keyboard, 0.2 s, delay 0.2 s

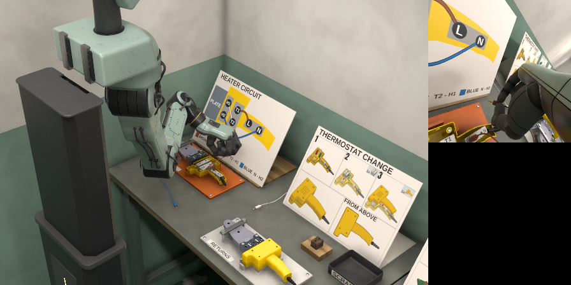R 40 1283 1858, 20 97 -15, 95 -23 -22, 0, tips 22 44 129, 25 66 131, 8 53 77, -14 51 69. Camera 1396, 0 55 84, 100 1 0

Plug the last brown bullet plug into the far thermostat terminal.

> a11 f1 w14 k5 q7 l1
